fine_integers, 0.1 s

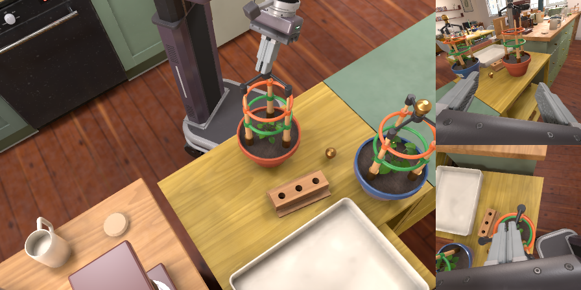R 362 -380 1184, -8 -49 -87, -98 19 -1, 4. L 326 62 1042, 17 -97 -18, -94 -11 -32, 94. Base. Camera 623 -911 1876, -33 39 -86, 88 46 -12
36161,-38015,118360,17212,-20901,4777,413,32570,6243,104236,13097,-15388,14466,9400,0,0,0

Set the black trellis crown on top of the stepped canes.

36189,-37972,118067,17221,-20889,4781,48,32565,6262,104235,13093,-15398,14473,9400,-25,-5,0
